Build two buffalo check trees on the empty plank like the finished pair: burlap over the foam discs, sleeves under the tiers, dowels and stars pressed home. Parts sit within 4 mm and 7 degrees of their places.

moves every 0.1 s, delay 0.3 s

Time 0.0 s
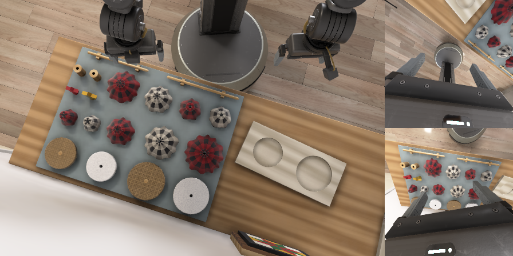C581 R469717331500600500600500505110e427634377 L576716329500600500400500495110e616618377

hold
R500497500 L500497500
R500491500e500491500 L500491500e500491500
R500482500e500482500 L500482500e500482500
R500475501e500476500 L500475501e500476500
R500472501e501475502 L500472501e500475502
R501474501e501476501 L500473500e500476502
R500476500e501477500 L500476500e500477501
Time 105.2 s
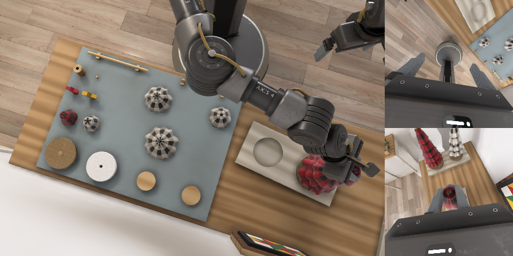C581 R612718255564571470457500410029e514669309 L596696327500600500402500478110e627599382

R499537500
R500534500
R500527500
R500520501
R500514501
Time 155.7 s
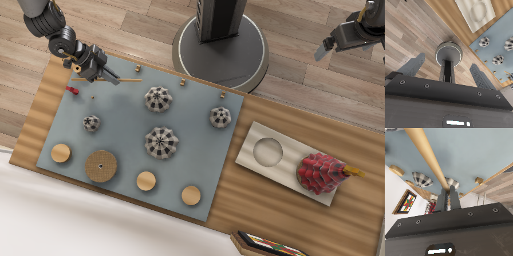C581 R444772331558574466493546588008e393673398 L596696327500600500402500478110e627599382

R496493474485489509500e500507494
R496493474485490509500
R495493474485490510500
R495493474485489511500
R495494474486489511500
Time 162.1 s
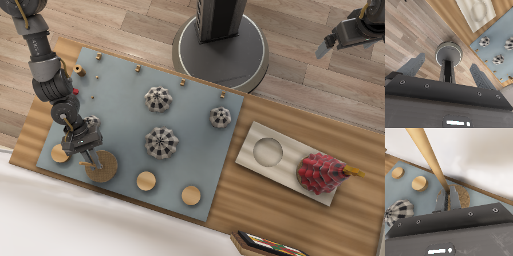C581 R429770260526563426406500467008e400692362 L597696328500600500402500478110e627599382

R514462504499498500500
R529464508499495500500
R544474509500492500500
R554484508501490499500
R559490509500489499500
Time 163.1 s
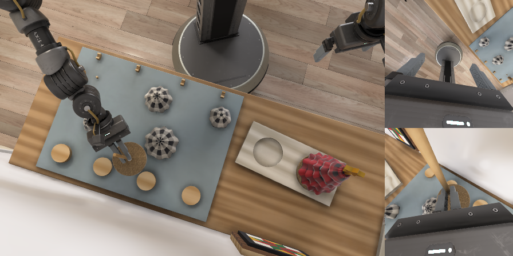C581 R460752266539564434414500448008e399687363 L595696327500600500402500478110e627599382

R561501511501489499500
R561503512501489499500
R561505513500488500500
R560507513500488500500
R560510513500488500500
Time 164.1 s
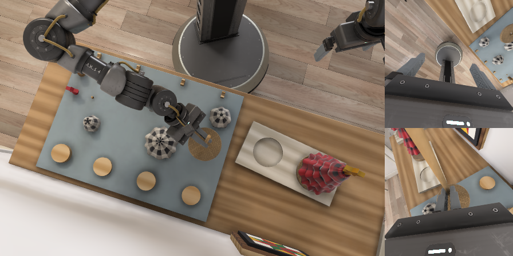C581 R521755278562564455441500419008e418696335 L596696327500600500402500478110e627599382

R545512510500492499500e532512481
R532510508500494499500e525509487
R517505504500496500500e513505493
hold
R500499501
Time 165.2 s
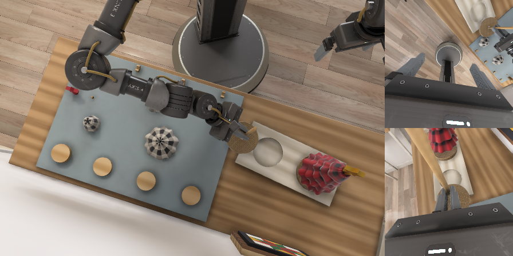C581 R549762285570564468458500409008e440704320 L596696327500600500402500478110e627599382

R512502494
R525504488499500499500
R536506484499501499500
R538507482499501499500
R538508482
R534509484499501499500
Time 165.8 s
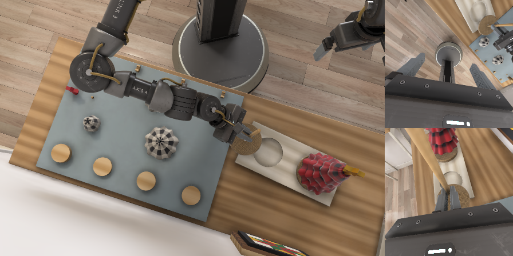C581 R554763283570564468458500409008e445705317 L595696327500600500402500478110e627599382

R524512489
R513514494
R504512498
R501508499
R499507500
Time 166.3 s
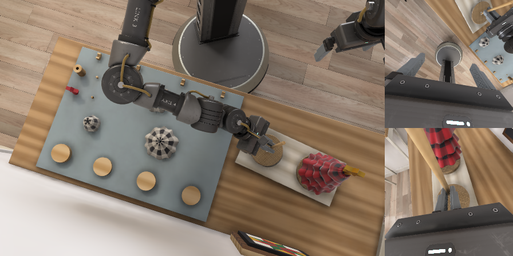C581 R571768274570563466457500410008e462710312 L596696327500600500402500478110e627599382

R499507501
R499507501
hold
hold
R499502500
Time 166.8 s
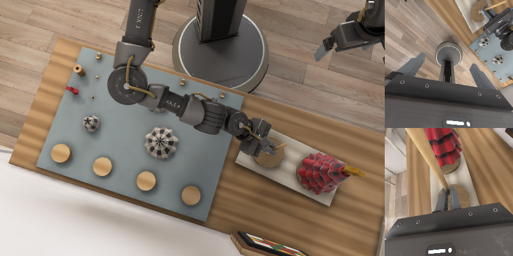C581 R572771274571562466457499410008e463713313 L596696327500600500402500478110e627599382

R500498500
hold
hold
R500500501
R500503501
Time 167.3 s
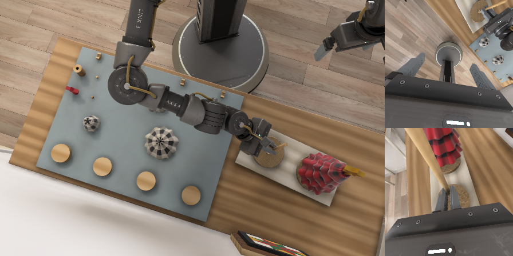C581 R573771274570562466457499410008e464713312 L596696327500600500402500478110e627599382

R500505501
R500505500
R500503500
hold
hold
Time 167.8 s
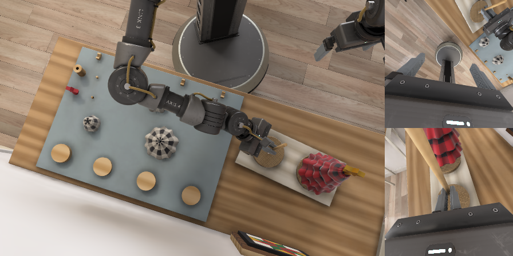C581 R573772274571562466457500410008e464713313 L596696327500600500402500478110e627599382

hold
R500500500
hold
hold
hold
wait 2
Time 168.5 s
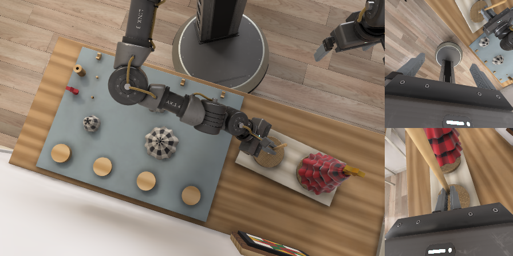C581 R573772274570562466457500410008e464713313 L596696327500600500402500478110e627599382

hold
hold
R500500500500500500520
hold
hold
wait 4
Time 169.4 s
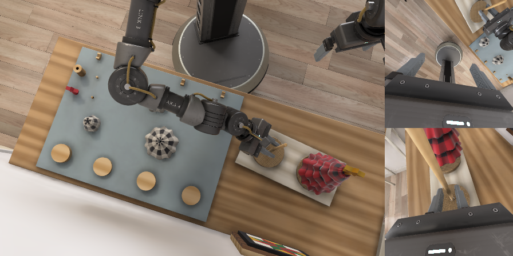C581 R573772274570562466457500410028e464713313 L596696327500600500402500478110e627599382

hold
R489494506500500500520
R476488511
R463484516
R456485520
R450490523
R447497524501499501500
R445501525
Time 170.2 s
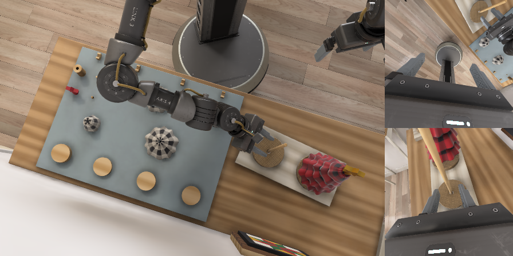C581 R565768277570562466457500410048e455711315 L596696327500600500402500478110e627599382

R445502524501500501500
R443502525501500501500
R444502525
R444501525500500501500
R445502525
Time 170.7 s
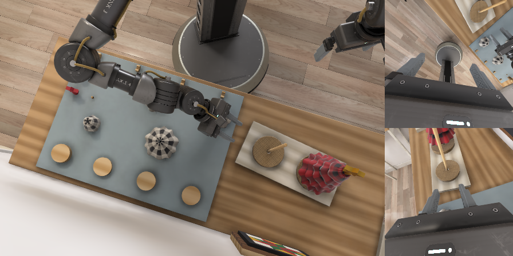C581 R538766289570563466457500410048e430706328 L596696327500600500402500478110e627599382

R445502524501500501500
R445502524501499501500
R445501524501499502500
R444502524
R445501524
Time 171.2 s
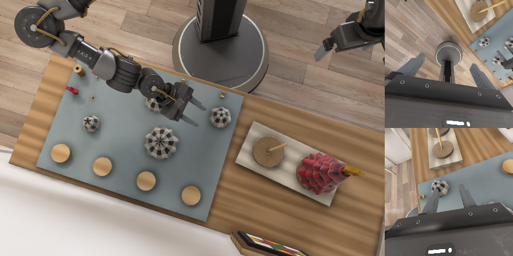C581 R510767302569565467456500410048e408699349 L596696327500600500402500478110e627599382

R444502525501500501500
R444502525
R445502524e489476540
R445501524500500501500
R444501524
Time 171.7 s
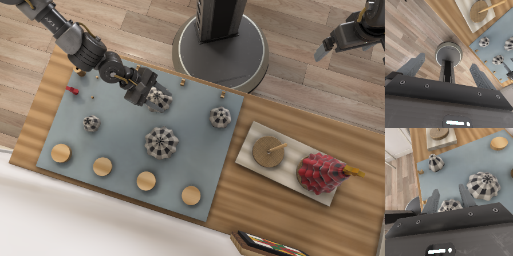C581 R482768314568566468457500410048e396686372 L596696327500600500402500478110e627599382

R444501525501500502500
R445502524
R445502524e500485523
R444502524500500501500e501489520
R444502524e501489516
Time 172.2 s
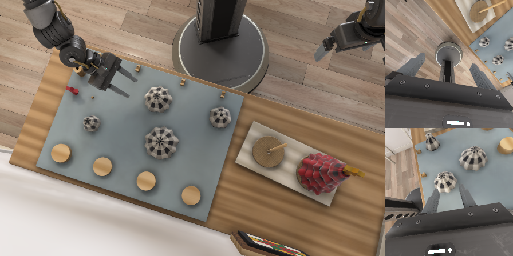C581 R454768326566568468457500410048e393673391 L596696327500600500402500478110e627599382

R445502524501500501500e501492512
R446501523501500502500
R448501523
R451502522501500501500
R457501519501500501500
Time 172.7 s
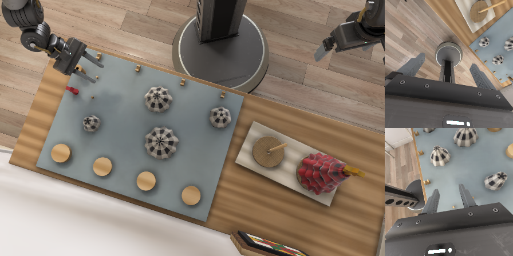C581 R425769339565569469457500410048e393667400 L596696327500600500402500478110e627599382

R473501511
R489501505
R500500500
hold
hold
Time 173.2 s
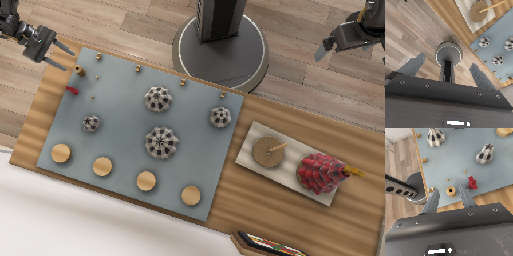C581 R403770349564571469457500410048e393666402 L596696327500600500402500478110e627599382

hold
hold
R505509498
R511518495
R514525494
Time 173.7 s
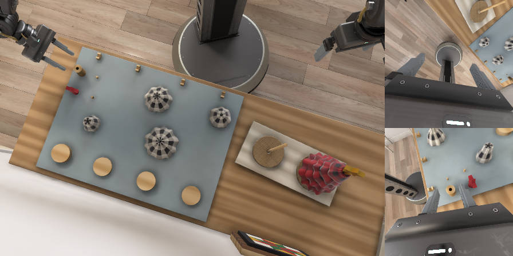C581 R403770349564571469457500410048e393666401 L596696327500600500402500478110e627599382

R512527495
R507524496
R503519498
R501511500
hold
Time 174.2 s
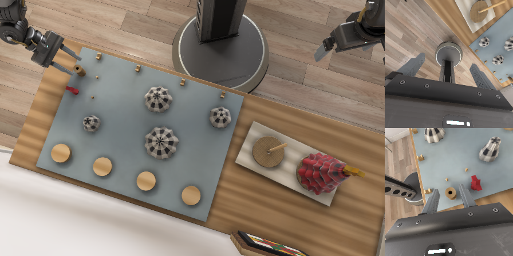C581 R407779347564571470457500410048e393672397 L596696327500600500402500478110e627599382

hold
R500499501500499500500
hold
R500500500
hold
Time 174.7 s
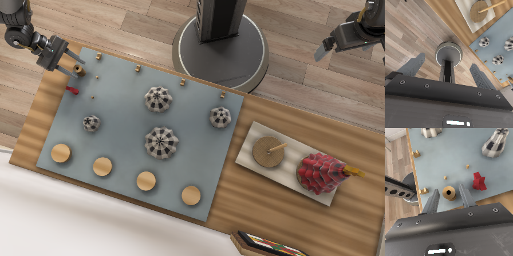C581 R408784346564571469457500410048e392676394 L596696327500600500402500478110e627599382

hold
hold
R501500500500500500476
hold
hold
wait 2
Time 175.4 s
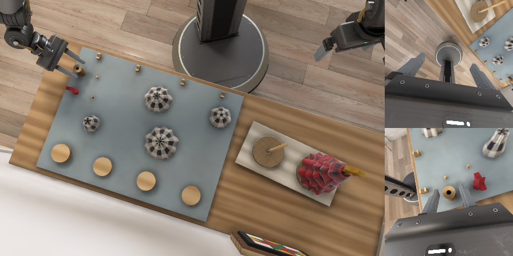C581 R408784346564571470458500409047e392676394 L596696327500600500402500478110e627599382

hold
R500499500500500500493
R500499500500500500504
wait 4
R501486500
R504473498e501481517
R517467493
R533469487
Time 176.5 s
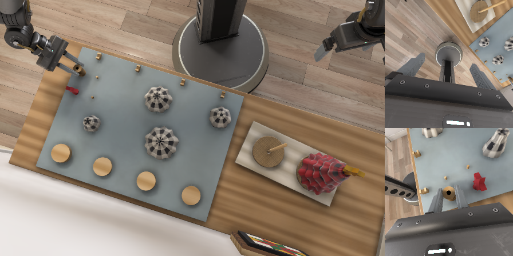C581 R408783346564571470458500409028e392676394 L596696327500600500402500478110e627599382

R545473481
R549478478
R551481477
R552482478
R552482478e499505496
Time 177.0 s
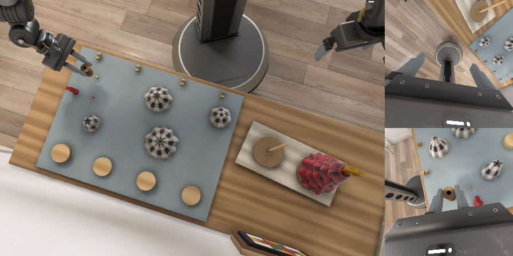C581 R422769340564571470458500409028e393666401 L596696327500600500402500478110e627599382

R552482478
R552481477
R551482478500501500500
R552481477
R552481478
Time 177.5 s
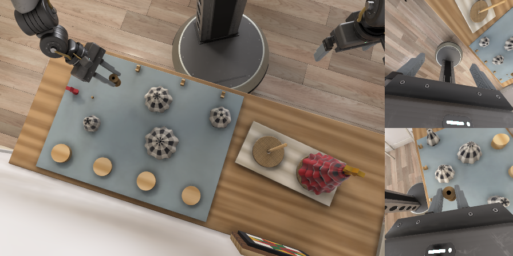C581 R448760329564571470458500409028e393667399 L596696327500600500402500478110e627599382

R551481478
R552482478
R552482477
R552481477
R552481478
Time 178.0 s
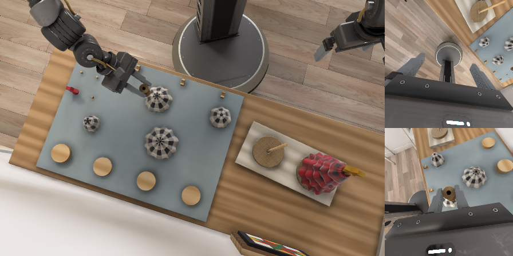C581 R473750318564571470457500410028e393674387 L596696327500600500402500478110e627599382

R551482478
R552482478e528518441
R552481477
R552481477
R552481478
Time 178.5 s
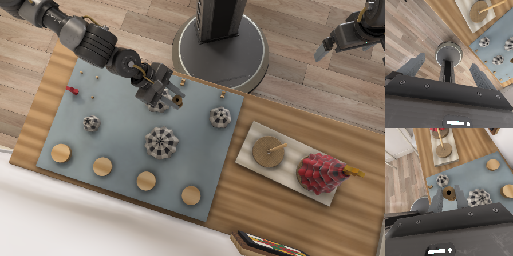C581 R499741306564571470457500410028e400687362 L596696327500600500402500478110e627599382

R552481478
R551482478
R552482478e549493457
R551482479e550490462
R550481479e549488467
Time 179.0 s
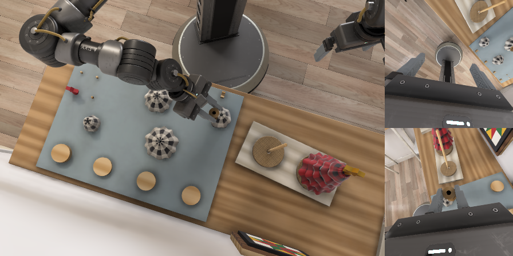C581 R525732295564571470457500410028e420691333 L596696327500600500402500478110e627599382

R548482480e546488473
R545483480 Le500499500
R540486483
R525492490
R510494496
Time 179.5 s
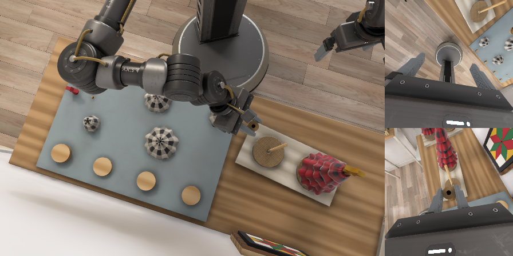C581 R551723284564571470457500410028e445686314 L596696327500600500402500478110e627599382

hold
R498500501500500499500
R499500500
hold
hold
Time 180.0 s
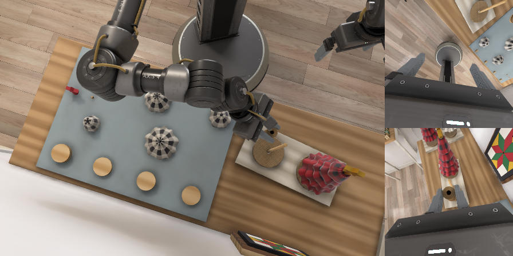C581 R559720280563571469457500410028e456683309 L596696327500600500402500478110e626599382

hold
hold
hold
hold
R509501496
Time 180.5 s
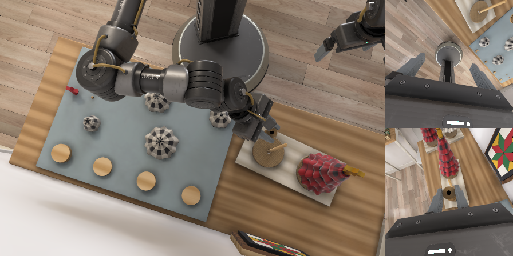C581 R559720280564571470457500410028e456684309 L596696327500600500402500478110e627599382

R519501491
R528502488
R530503486
R525506489
R516508493
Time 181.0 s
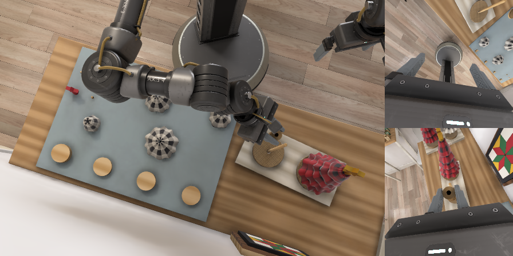C581 R564720278564571470457500410028e459684308 L596696327500600500402500478110e626599382

R506506497
hold
R499499500
hold
hold
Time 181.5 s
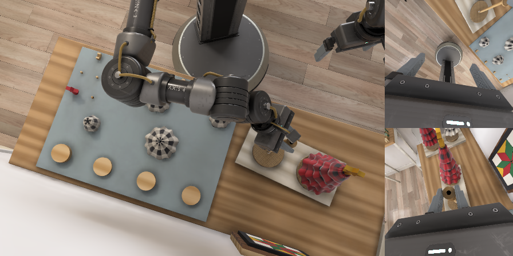C581 R573723274564571470457500410028e469685306 L596696327500600500402500478110e626599382

hold
hold
R500501500
R500502500
R500504500
R500505500
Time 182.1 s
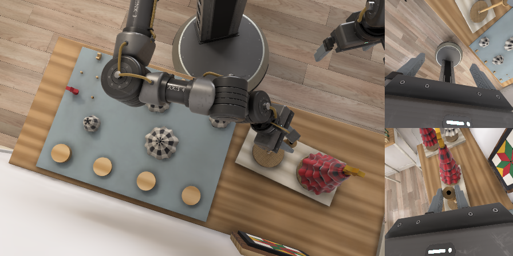C581 R573723274564571470457500410028e469685306 L596696327500600500402500478110e626599382

R500506500
R500505500
R500503500
hold
hold
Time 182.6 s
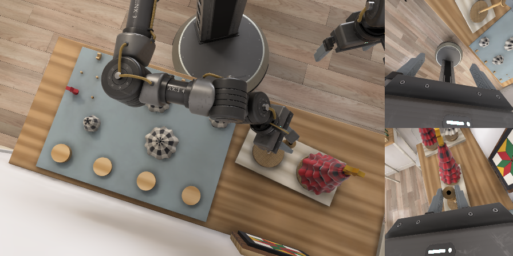C581 R573725274564571470457500410028e469687306 L596696327500600500402500478110e627599382

hold
R500516501
R500533501
R500546500
R500550499
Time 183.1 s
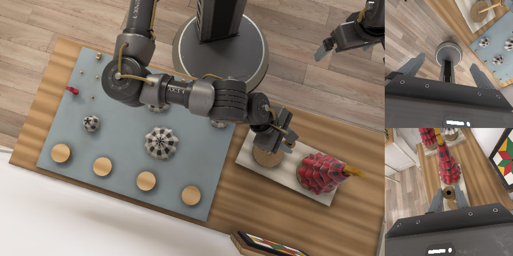C581 R573726274564571469457500410028e469687306 L596696327500600500402500478110e627599382

R499552500
R499552501
R500552501
R500551500
R499549500
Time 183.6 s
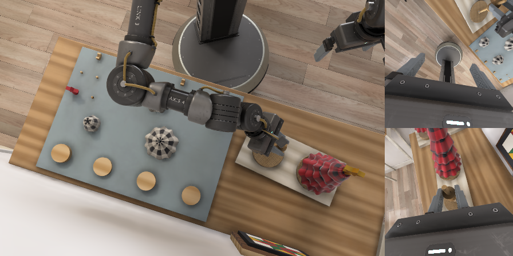C581 R573749274564571470457500410028e468701308 L596696327500600500402500478110e627599382

R499544500
R500532500
R500521501
R500510501
hold
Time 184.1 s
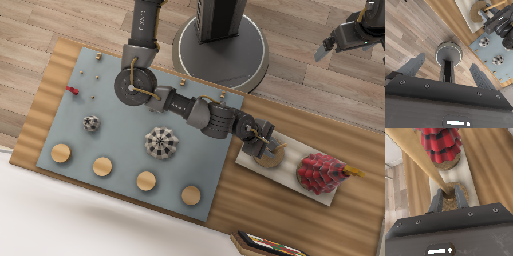C581 R573774273564571470457500410028e468717313 L596696327500600500402500478110e627599382

hold
hold
R500501500500500500520
hold
hold
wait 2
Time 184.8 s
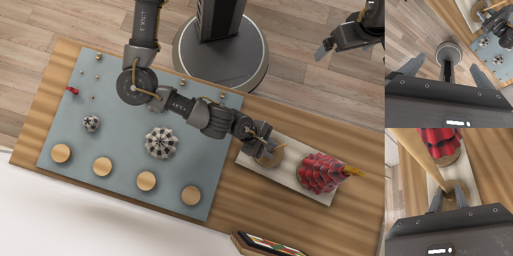C581 R573777274564570469457500410028e468720314 L596696327500600500402500478110e627599382

hold
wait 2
R489492506
R476485511e473489502
R462481513e460484505
R454483514e455485509
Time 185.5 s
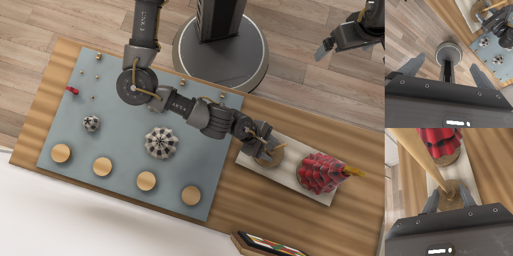C581 R573777274564570469457500410048e469720314 L596696327500600500402500478110e626599382

R447488510
R442494507
R440498504
R440499503
R440499503500499500500
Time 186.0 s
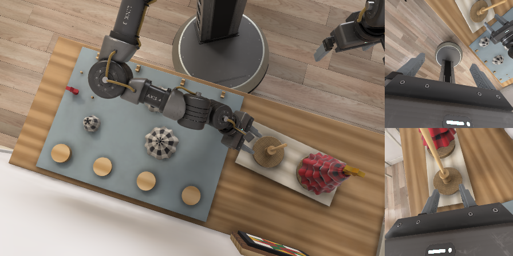C581 R554770279564570469457500410048e449714318 L596696327500600500402500478110e627599382

R440500504
R440499504
R439499504
R439499504
R440500504
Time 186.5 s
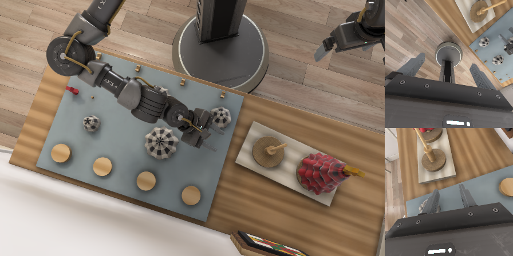C581 R524769281564570469457500410048e425708332 L596696327500600500402500478110e627599382

R440499503
R441499503
R448499503
R457499503
R475500502
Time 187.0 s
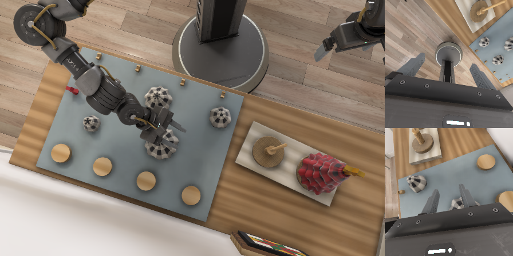C581 R493769283564570469457500410048e408700349 L596696327500600500402500478110e627599382

hold
hold
hold
hold
hold
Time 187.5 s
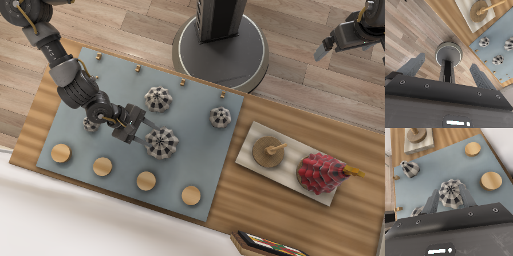C581 R475769285564570469457500410048e403695357 L596696327500600500402500478110e627599382

hold
R505507498
R510515495
R513523494
R511524494501500501500e510511487
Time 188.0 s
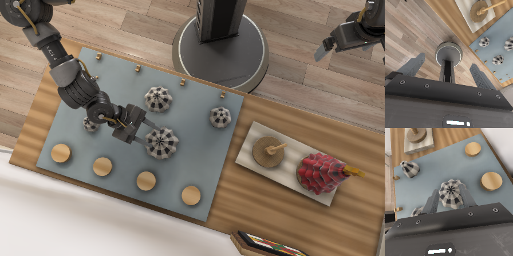C581 R476769284564570470457500410048e403695357 L596696327500600500402500478110e626599382

R506522497e508509490
R502516498e505506494
R501511501
hold
R500500500
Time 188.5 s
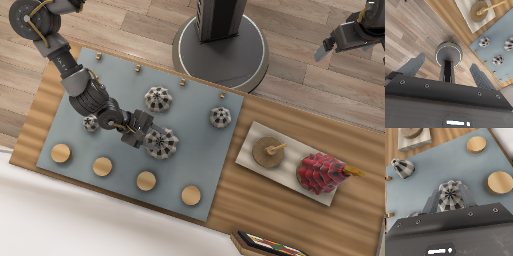C581 R480778282564571470458500409048e407700352 L596696327500600500402500478110e626599382

hold
hold
R500499500500500500476
hold
hold
hold
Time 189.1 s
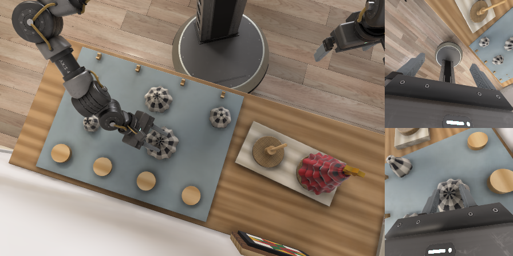C581 R480781282564571470458500409048e408701351 L596696327500600500402500478110e626599382

hold
hold
hold
R500500500499500500490
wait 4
R501487500
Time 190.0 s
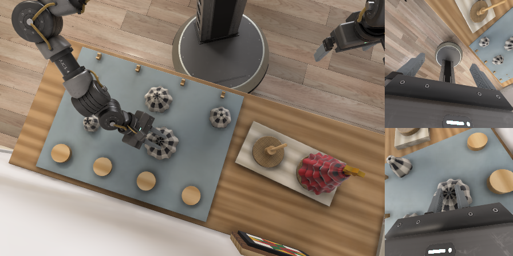C581 R480781282564571470457500409029e407701351 L596696327500600500402500478110e626599382

R503473500
R513461499
R525459499
R535458497
R540461496
R544462496
